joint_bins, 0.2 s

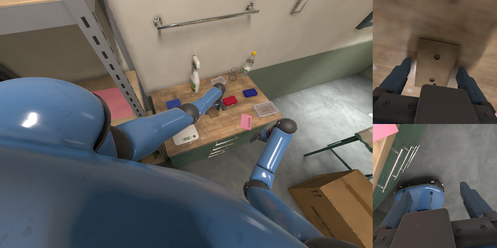R joints 6 16 96 0 -113 -6, 523 -261 71, 0 0 -100, 0 -100 0, 94. L joints -12 48 31 0 -80 59, 668 91 15, 0 0 -100, 73 -68 0, 90. Torso joints 680. Camera 90 28 788, 44 21 -87, 44 -90 0

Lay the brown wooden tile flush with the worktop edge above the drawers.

128 128 128 128 128 128 255 128 129 126 128 129 128 165 128
